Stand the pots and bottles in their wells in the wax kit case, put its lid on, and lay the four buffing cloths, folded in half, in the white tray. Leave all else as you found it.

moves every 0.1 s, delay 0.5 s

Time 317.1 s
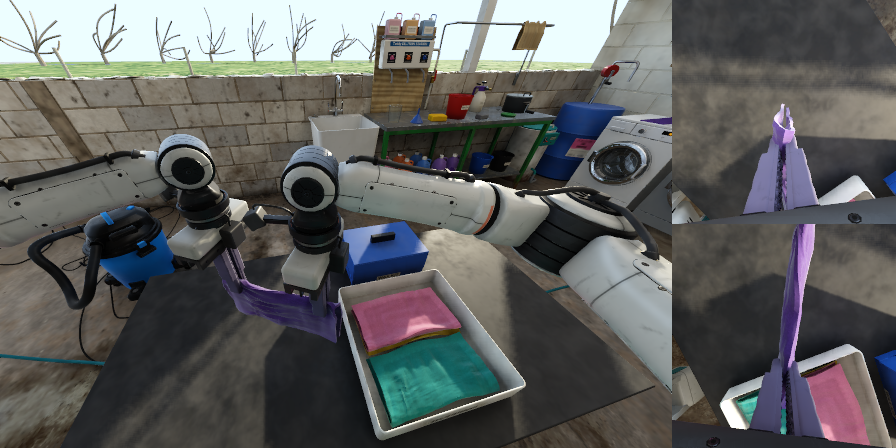C537 R492591311500600501527499596005e567536302 L449591323500600500527500596005e387533283 E500537

R531500503501492499500 L529499491501492499500
R531499503501492500500 L529499491501492499500e521497512
R531499503501492500500 L530500491501492500500e522494512
R531500503501492499500 L530500492501492500500
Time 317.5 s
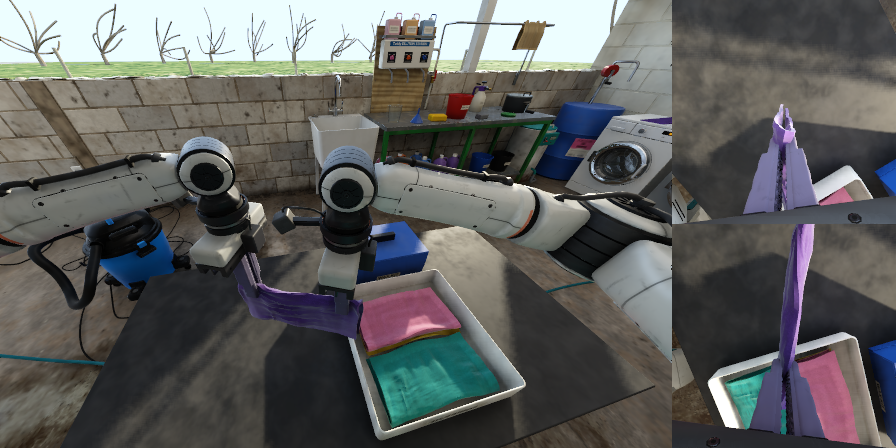C537 R504591313500600503517497598005e579537300 L460591320500600502517498598005e393533288 E500537

R530500504501493499500 L531500493501493499500
R530500505501493500500 L531500494502493499500
R531500505501494500500 L531500495502494500500
R532501505502495500500 L532500497502495500500
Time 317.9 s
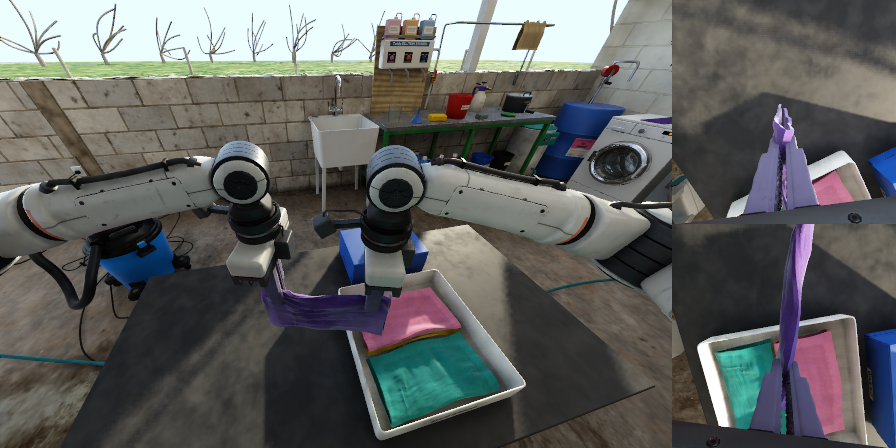C537 R518590314500600505505495600005e592538295 L473591316500600504505496600005e402531294 E500537

R532501505502495499500e526497480 L532501497502495500500
R531500505502494499500 L532501497502494500500
R530500505502494500500 L532500497502494500500
R531500505502495500500 L532500497502495500500
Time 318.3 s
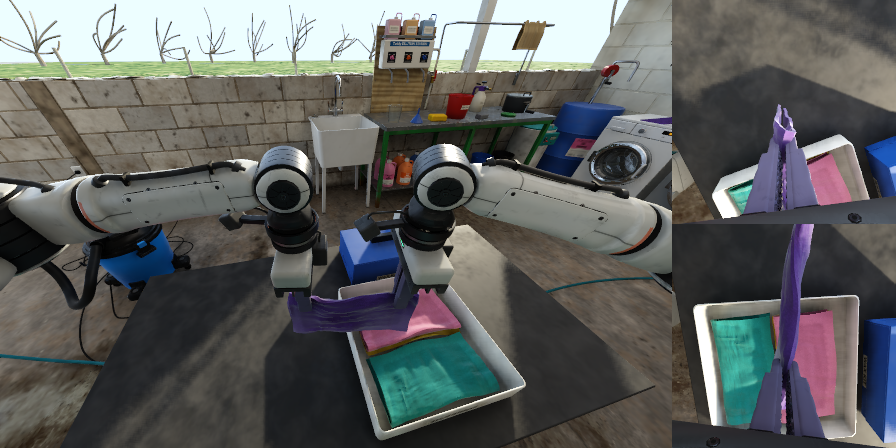C537 R531590316499600506494494600005e603538288 L486591313500600506494494600005e414531299 E500537

R531501505502495500500 L532501497502495500500
R530502504502495500500 L532501497503495500500
R530505503503496500500 L532504497503496500500
R530508502503497501500 L530509498503497500500e531498497
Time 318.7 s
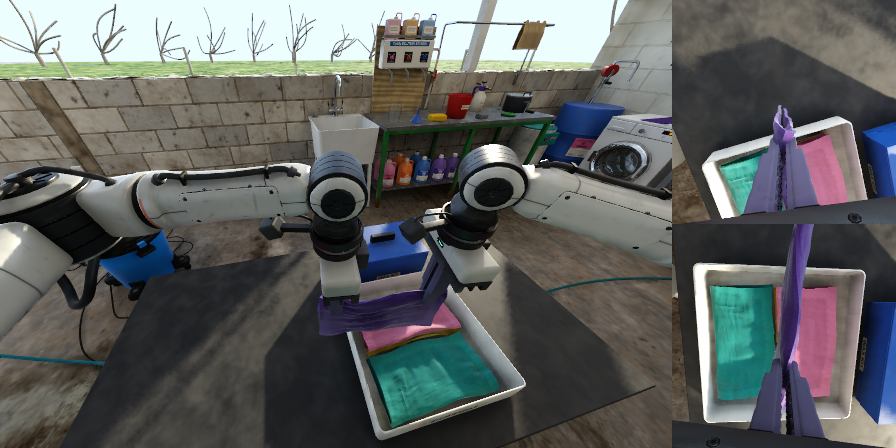C537 R545591318499600509486491599005e614537279 L501591312498600509486491599005e429530302 E500537

R524515501503498501500e515503475 L524515498503499500500
R517521500e511501481 L517520499503499500500
R508523500502500500500 L509523499
R502522501502500500500 L502523500501500499500
